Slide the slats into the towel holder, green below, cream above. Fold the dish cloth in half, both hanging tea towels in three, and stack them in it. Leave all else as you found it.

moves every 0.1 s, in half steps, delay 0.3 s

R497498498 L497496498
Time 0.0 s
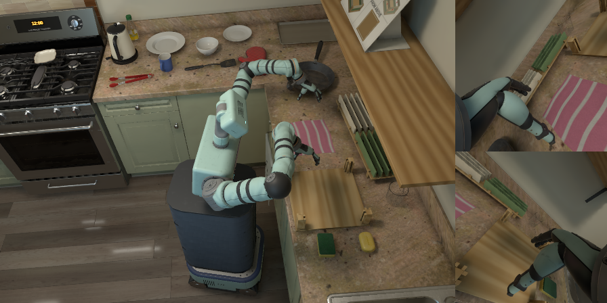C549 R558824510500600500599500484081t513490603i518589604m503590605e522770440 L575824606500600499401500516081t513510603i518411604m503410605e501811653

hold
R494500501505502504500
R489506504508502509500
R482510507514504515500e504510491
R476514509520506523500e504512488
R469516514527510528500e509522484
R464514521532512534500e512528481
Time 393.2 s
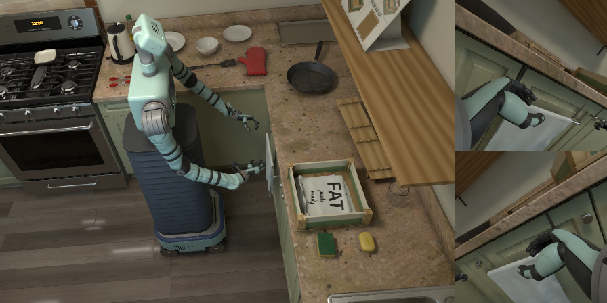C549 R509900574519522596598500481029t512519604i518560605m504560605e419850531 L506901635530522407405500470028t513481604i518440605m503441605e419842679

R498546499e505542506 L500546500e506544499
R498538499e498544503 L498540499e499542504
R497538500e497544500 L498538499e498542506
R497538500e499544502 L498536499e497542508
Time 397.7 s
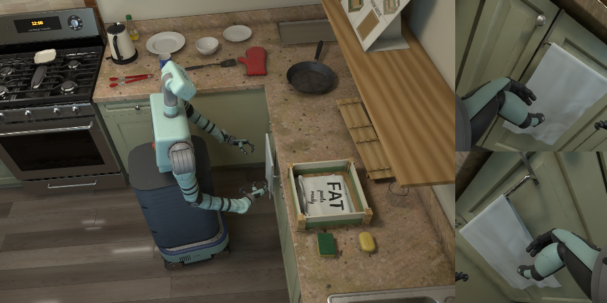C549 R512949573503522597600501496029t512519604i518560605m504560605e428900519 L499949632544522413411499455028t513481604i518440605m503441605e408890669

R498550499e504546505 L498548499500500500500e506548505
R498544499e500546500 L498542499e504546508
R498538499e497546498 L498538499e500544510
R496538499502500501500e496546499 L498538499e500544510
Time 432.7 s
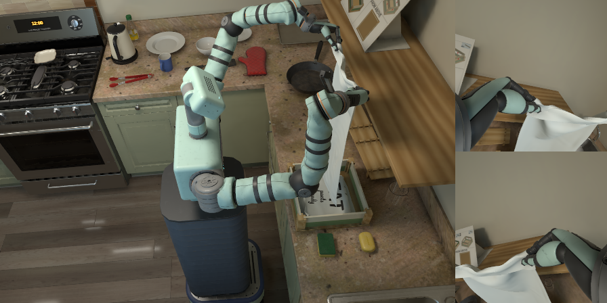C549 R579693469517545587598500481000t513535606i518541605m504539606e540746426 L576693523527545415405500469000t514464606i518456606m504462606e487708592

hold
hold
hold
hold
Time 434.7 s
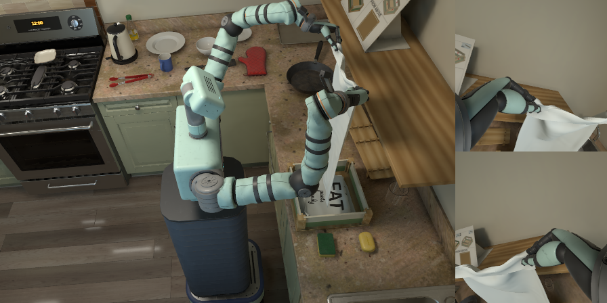C549 R579693469517545587598500481000t513535606i518541605m504539606e540746426 L575693523527545415405500469000t514464606i518456606m504462606e487708592

hold
hold
hold
hold
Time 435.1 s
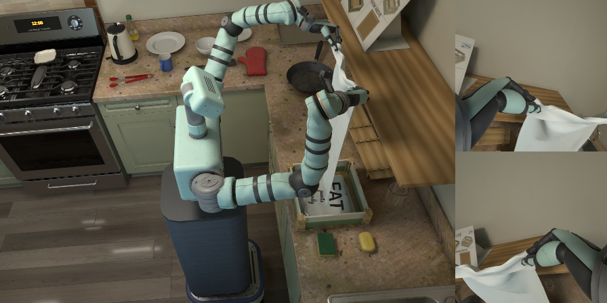C549 R579693469517545587598500481000t513535606i518541605m504539606e540746426 L575693523527545415405500469000t514464606i518456606m504462606e487708592

hold
hold
hold
hold
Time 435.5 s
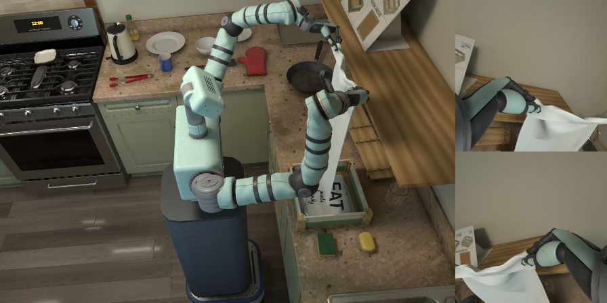C549 R579693469517545587598500481000t513535606i518541605m504539606e540746426 L575693523527545415405500469000t514464606i518456606m504462606e487708592

hold
hold
hold
hold
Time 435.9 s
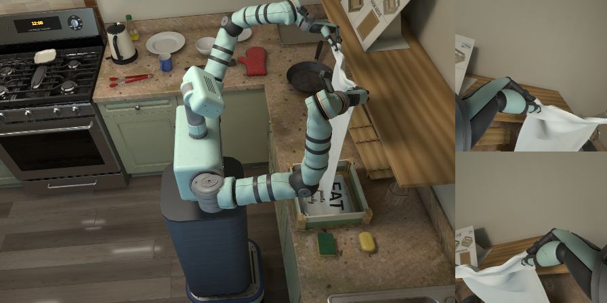C549 R579693469517545587598500481000t513535606i518541605m504539606e540746426 L575693523527545415405500469000t514464606i518456606m504462606e487708592

hold
hold
hold
R500500500 L500498500
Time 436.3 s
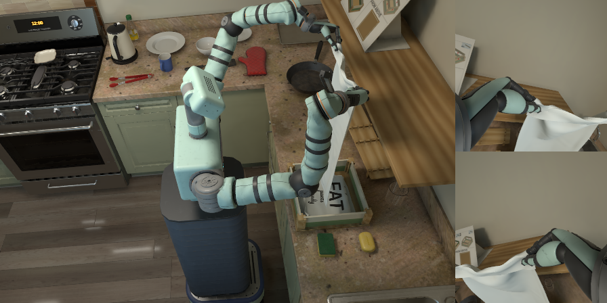C549 R579693469517545587598500481000t513535606i518541605m504539606e540746426 L575693523527545415405500469000t514464606i518456606m504462606e487708592

R503502500 L503500500
R507502500 L507504500
R510504503 L510506503
R514508505 L515506504
R516510505 L518508506
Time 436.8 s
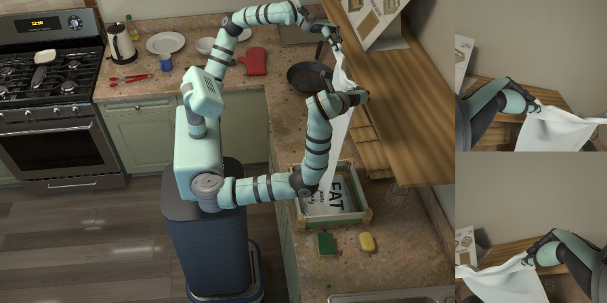C549 R579693469517545587598500481000t513535606i518541605m504539606e540747426 L576693523527545415405500469000t514464606i518456606m504462606e488708592

R522510504 L521510506
R524510505 L524512505
R524512508 L525512506
R525514506 L525512506
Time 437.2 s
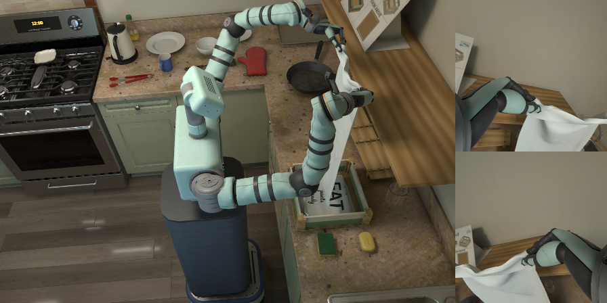C549 R583695471517546587598500481000t513535606i518541605m504539606e541748427 L580695524527545415405500469000t514464606i518456606m504462606e490709591

R526514505 L525512506
R525514506 L525514506
R524516505 L526516505
R524516505 L525516504
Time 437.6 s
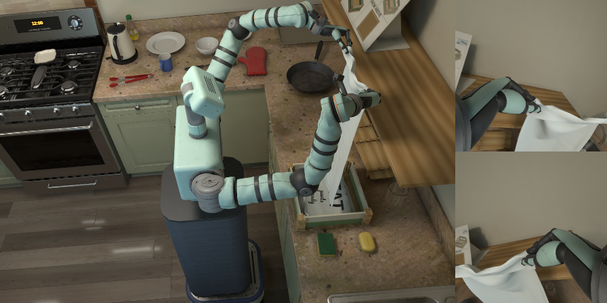C549 R590699472517546587598500481000t513535606i518541605m504539606e541751429 L586699526527546415405500469000t514464606i518456606m504462606e494711591

R525518504e502516511 L525518504
R523520502 L523518502
R522520501 L523520502
R520520500 L522520501
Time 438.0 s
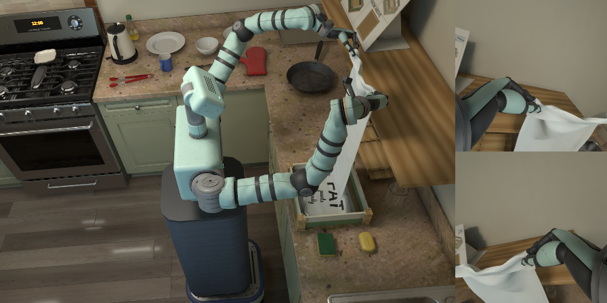C549 R595702474517546587598500481000t513535606i518541605m504539606e542753431 L592702528527546415405500469000t514464606i518456606m504462606e498714590

R520520500 L520520500
R518520499 L518520499
R516520499 L516518499
R513516500 L513516500
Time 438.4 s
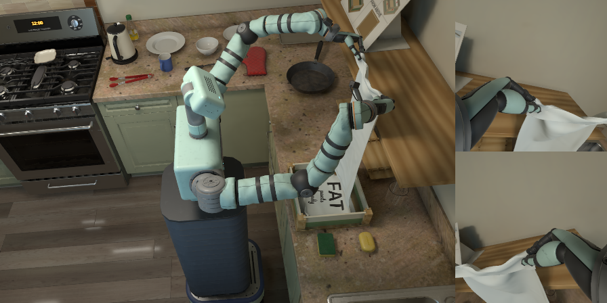C549 R601707475517546587598500481000t513535606i518541605m504539606e542756432 L598707529527546415405500469000t514464606i518456606m504462606e502716589

R511512498 L510512500e510504493
R508510499 L508508499
R506506499 L506506499
R501502498 L501504498
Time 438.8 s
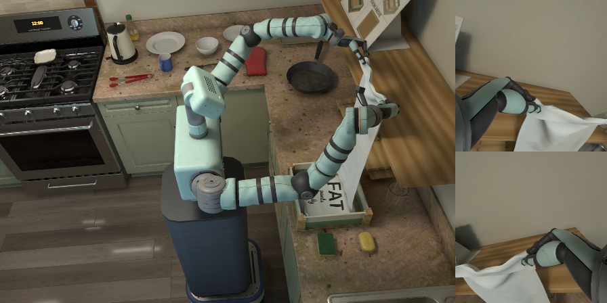C549 R607713475517545587598500481000t513535606i518541605m504539606e542759432 L603713529527545415405500469000t514464606i518456606m504462606e505719588

R498500499
L497498498
hold
hold
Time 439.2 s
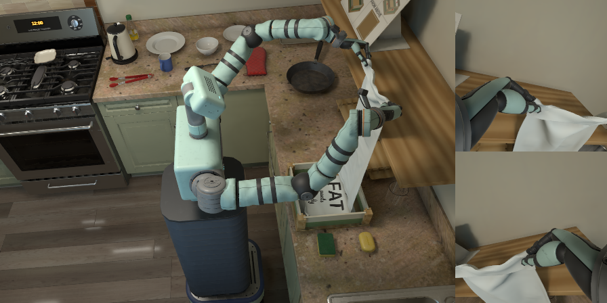C549 R609715475517545587598500481000t513535606i518541605m504539606e543760432 L605715529527545415405500469000t514464606i518456606m504462606e506719588

hold
hold
hold
hold
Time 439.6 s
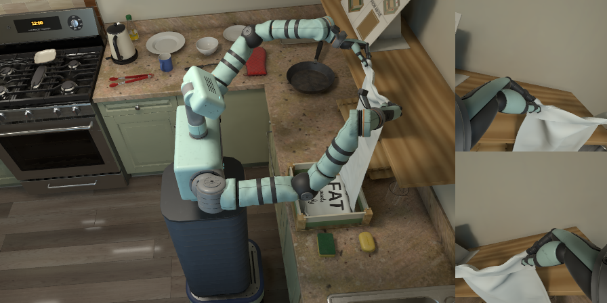C549 R609715475517545587598500481000t513535606i518541605m504539606e543760432 L605715529527545415405500469000t514464606i518456606m504462606e506719588

hold
hold
hold
hold
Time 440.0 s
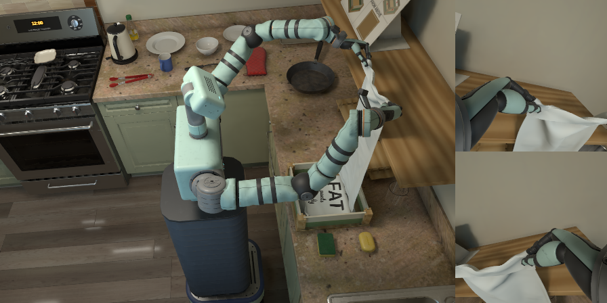C549 R609715475517545587598500481000t513535606i518541605m504539606e543760432 L605715529527545415405500469000t514464606i518456606m504462606e506719588

hold
hold
R497500498 L495500496
R495506496 L495504496
R494510498 L494510498
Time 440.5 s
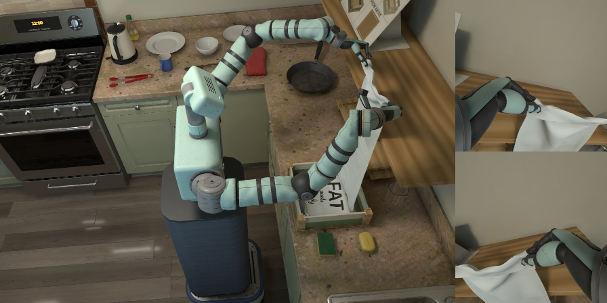C549 R609715475517545587598500481000t513535606i518541605m504539606e543760432 L605715529527545415405500469000t514464606i518456606m504462606e506719588

R494512498 L494514498
R492518497 L492516497501502498500
R489520494500498500500 L491518496
R484522495 L484520495500502500500
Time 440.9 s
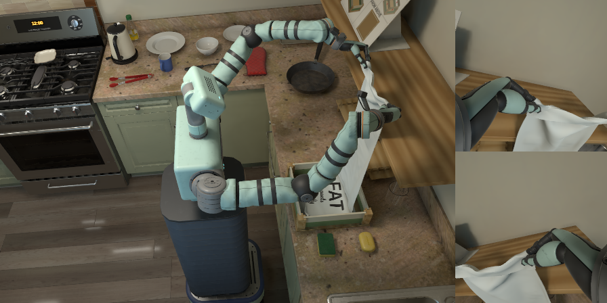C549 R608717475517545587598500481000t513535606i518541605m504539606e543762432 L605717529527545415405500469000t514464606i518456606m504462606e506720588

R476520495500498503500 L475520494499502502500
R469520494500496503500 L468522496498502503500
R464522495502496504500 L464522495499504504500
R464524495501496506500 L464522495499504504500
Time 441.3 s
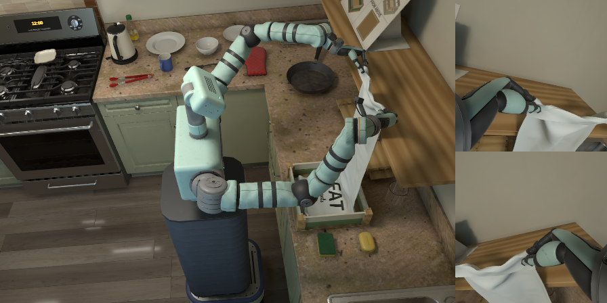C549 R607722474517545588598500481000t513535606i518541605m504539606e543768431 L604722528527545415405500470000t514464606i518456606m504462606e505721591

R466524495501494506500e495532496 L465524496499504504500
R468526493501494506500e495530496 L468526496501506506500
R468528496501496506500e495530494 L468526496498506506500
R468526496501496506500e494528491 L466528495498504506500
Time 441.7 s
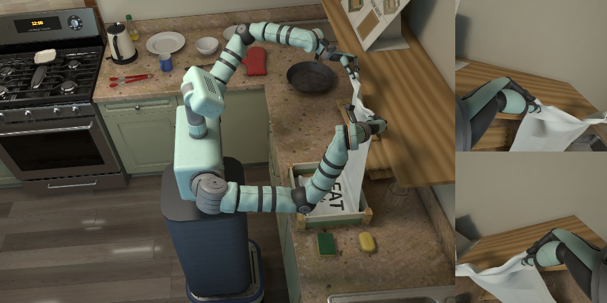C549 R599728474513545588599503484000t513535606i518541605m504539606e542775429 L596728527523545414404497472000t514464606i518456606m504462606e500721595

R466526495499494504500e494526488 L465528496501504506500
R466526495499494504500e492526487 L466526495499506504500
R466526495500494507500e492526487 L466526495499506504500
R468526496500494507500 L468526496501504506500
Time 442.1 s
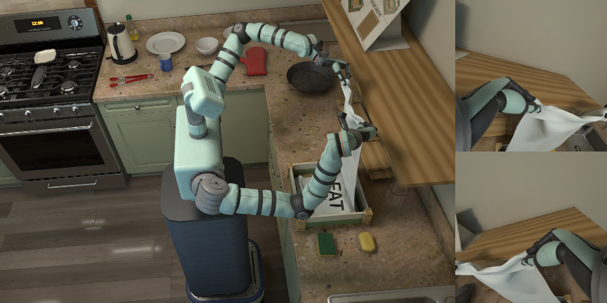C549 R592735473508545589599507487000t513535606i518541605m504539606e541782427 L589735527519545413403493476000t514464606i518456606m504462606e496722599

R468526496501496506500 L468526496500504507500
R468526496501496506500 L468526496499506504500
R468526496501494506500 L466528495499506504500e487504510
R466526495501494506500 L466526495501504506500
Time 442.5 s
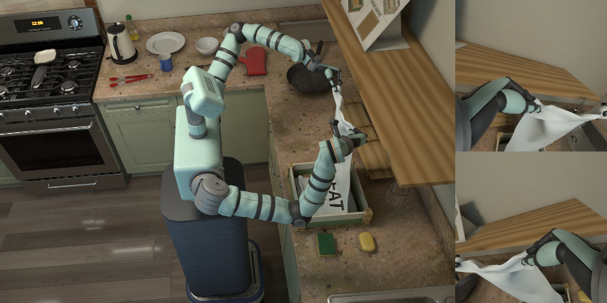C549 R585741472503545589599511491000t513535606i518541605m504539606e539789424 L582741526514545412403489479000t514464606i518456606m504462606e493724603

R466526495501494506500 L466526495501504506500
R469528494498494506500e488524486 L466526495498506506500
R468528496498494506500e487524488 L468526496498506506500
R468526496501496506500e485524486 L468528496501504506500
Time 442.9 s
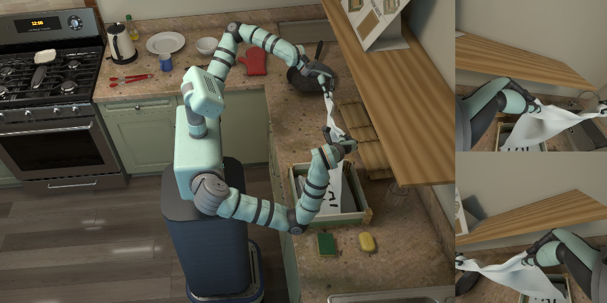C549 R578748472499544590599515494000t513535606i518541605m504539606e536795420 L575748525510545411403485482000t514464606i518456606m504462606e489725605

R468526496501496506500e485524484 L468528496501504506500
R466526495501494506500e485524484 L466526495499506504500
R466526495501494506500e485522484 L466526495499506504500
R469526494499496504500e484522485 L466526495501504506500
